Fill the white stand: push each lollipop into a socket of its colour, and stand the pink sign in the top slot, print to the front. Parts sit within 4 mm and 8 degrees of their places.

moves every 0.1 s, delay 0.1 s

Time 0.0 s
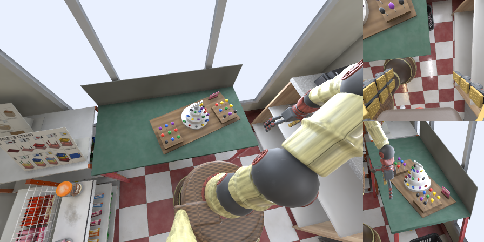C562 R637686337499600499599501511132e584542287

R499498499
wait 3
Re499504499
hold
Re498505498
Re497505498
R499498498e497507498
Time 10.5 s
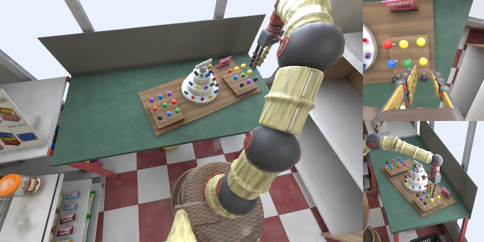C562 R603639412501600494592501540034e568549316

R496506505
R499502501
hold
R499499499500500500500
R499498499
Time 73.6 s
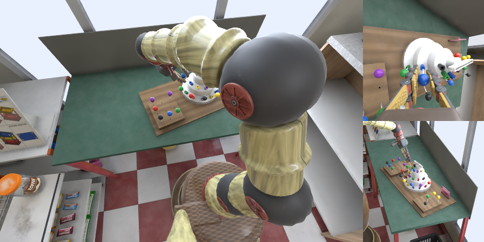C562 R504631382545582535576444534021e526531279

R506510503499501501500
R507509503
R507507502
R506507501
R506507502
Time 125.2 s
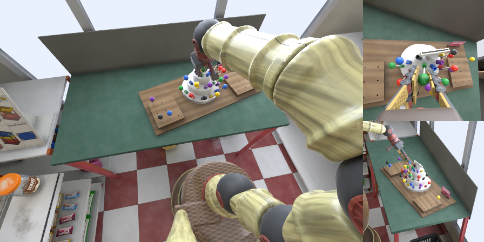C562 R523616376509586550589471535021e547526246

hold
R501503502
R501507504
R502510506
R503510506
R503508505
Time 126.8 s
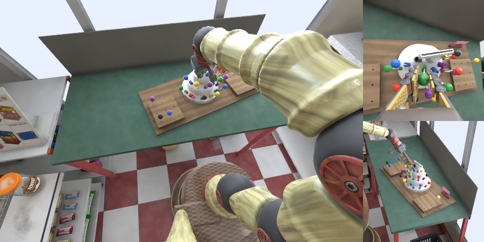C562 R524623381509586549589471535021e545526253

R501498498
hold
hold
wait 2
R501497498
hold
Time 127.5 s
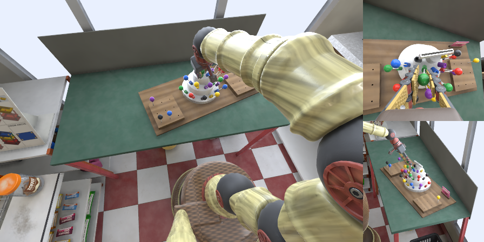C562 R524623380509586550589471535021e545526251

hold
R501498499
hold
hold
hold
R501498499500500500512
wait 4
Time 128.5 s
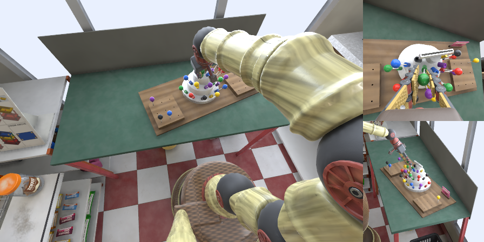C562 R524623380509586550589471535021e545526251

hold
hold
hold
R500493495
R498479486
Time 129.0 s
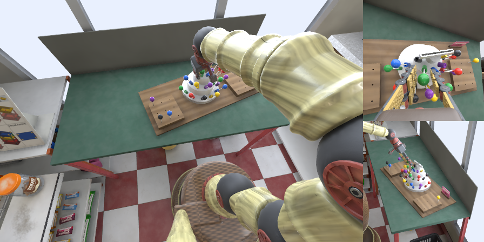C562 R524623380509586550589471535034e545526251

R495469478499500500500
R489469473496500501500
R482480471493500502500
R473492470490500502500
R467504469487501502500
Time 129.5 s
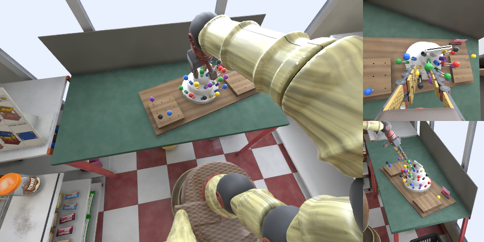C562 R519611369508589545589474536034e548525242

R465512470487501502500
R465519471487500502500
R466524472487500502500
R468528475487500503500
R470532477487500503500
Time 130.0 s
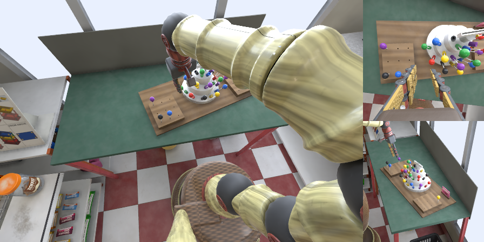C562 R500618354506597524590484540034e547525249

R473536480487500503500
R477539483487500503500
R482541486488500503500
R488541490490501502500
R494539494493500502500
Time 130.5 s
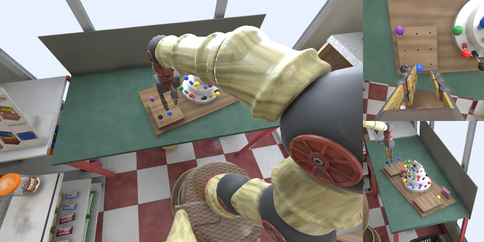C562 R487638344502600502591497542034e538526262

R499535497496500501500
R501528498
R501520499
R501512499
R501505499
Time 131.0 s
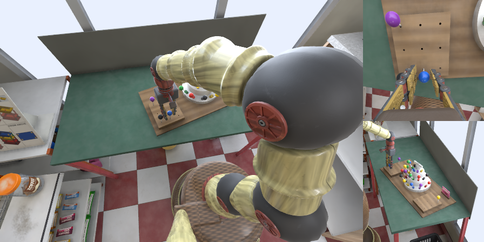C562 R485656342501600494591501541034e532530272

hold
hold
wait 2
R501498500
R501499501
hold
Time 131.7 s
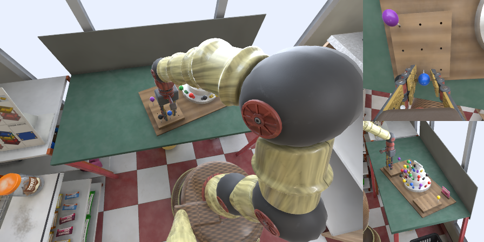C562 R485657343501600495591501541034e532530272

hold
hold
R501498499500500500479
hold
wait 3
R501498499
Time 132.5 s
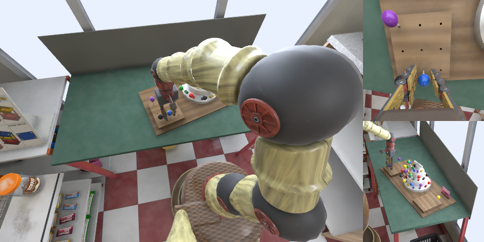C562 R485658343501600495591501541031e531530273

hold
hold
hold
hold
R501493499
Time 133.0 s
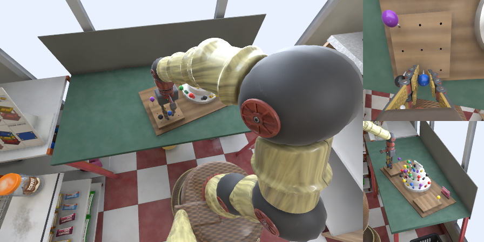C562 R485657343501600495591501541022e531530273

R501480500
R503467501501500501500
R508457502504500502500
R514453503506500504500
R521453504508500504500
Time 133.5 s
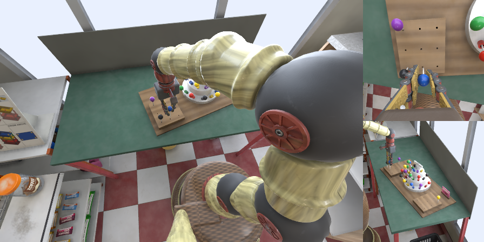C562 R486645343499600497591502541021e536528266

R527456507509500504500
R531459509508501504500
R534462510508501504500
R537465512509501504500
R539468514509500504500
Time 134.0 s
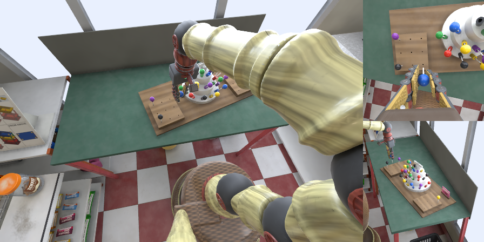C562 R500622348490599513591504541021e547525247

R541472516509500504500
R542476519509501503500
R542480522509501503500
R542485525510501504500
R542492529510501504500
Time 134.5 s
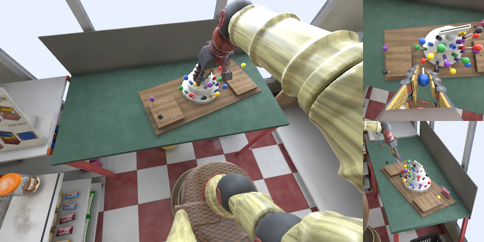C562 R522608358482594529591505541021e547525236

R539499531509501504500
R531508532508500503500
R522514529508500503500
R511517523506501502500
R504516515504501501500
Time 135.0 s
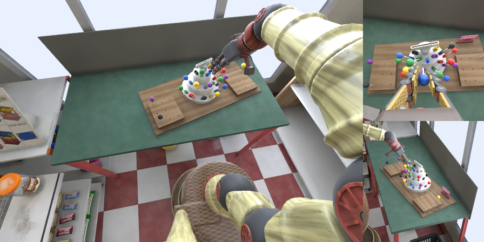C562 R540610374474586543591506542021e544525243

R499512508
R498507504501500501500
hold
R500500499
R500499499
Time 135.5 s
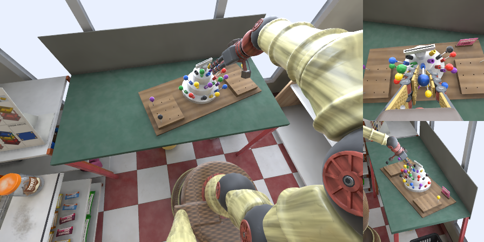C562 R540616379473584547591506542021e545526248

hold
hold
R499502502499500500500
R498506504498499500500
R498509505
R498509505
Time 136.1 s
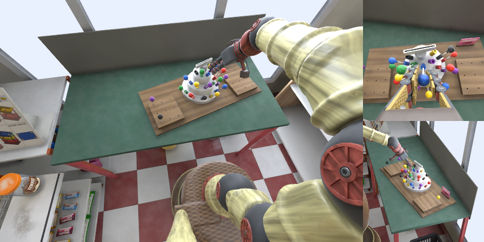C562 R539617380473585545591506542021e545526251

R497508504
R497507503
R498507503
R498506503
R498506502
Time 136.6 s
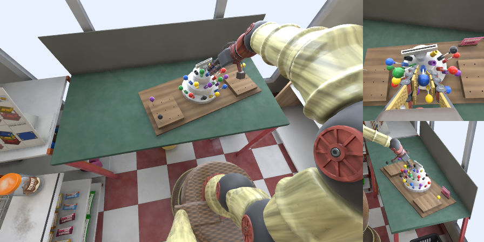C562 R538622383473585545590506542021e545526254

R498505502
hold
hold
R500500500
R501497498
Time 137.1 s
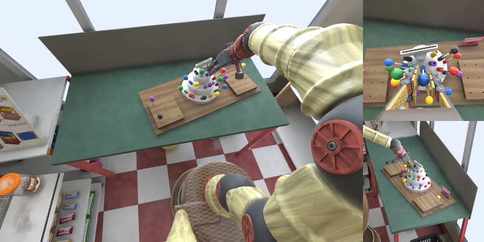C562 R537623384473585545590506542021e545527256

hold
hold
R501497498501500501512
hold
R501497498500500500500
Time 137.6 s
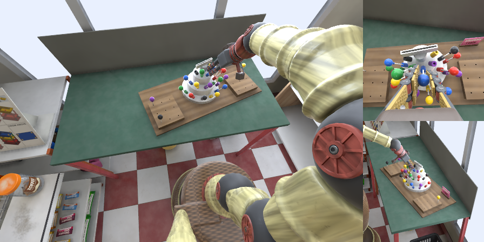C562 R538623383473585545590507542021e545527254

hold
hold
hold
R500499500
R500499500
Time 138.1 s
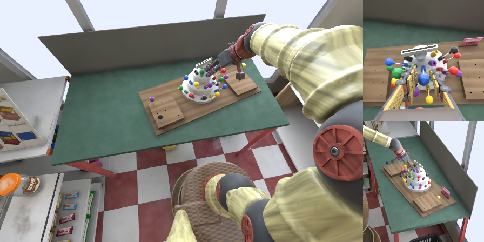C562 R538622383473585545590507542035e545527254

R503491495
R508477487
R507468480499500500500
R498470477498500499500
R484479475496500497500
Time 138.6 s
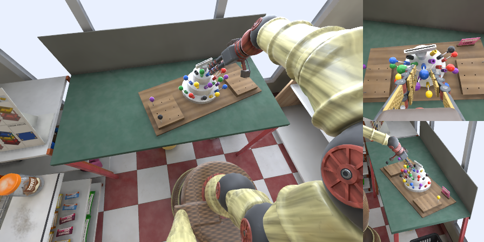C562 R540614378473585545590507542035e544526248

R469487472493500496500
R459494469492500496500
R455499470492500495500
R454504471492499496500
R454508473492499496500
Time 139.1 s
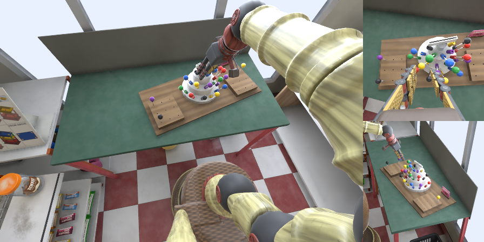C562 R523608364480591535591504541035e546525237

R455512474492499496500
R455514474491500496500
R455518475491500497500
R456522477492499497500
R458526478492499496500
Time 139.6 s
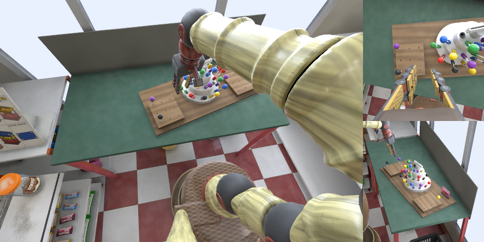C562 R498616350489597521591502541035e549525243

R460529479491499496500
R464535481491500497500
R470541483492500497500
R478544487493499497500
R486544492494499498500
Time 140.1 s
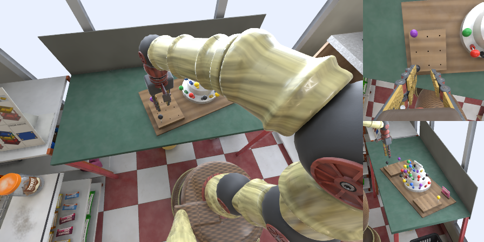C562 R478633340497600506591500541035e540525258

R493541496496500499500
R498535498
R501527498
R501518498500500501500
R501511499
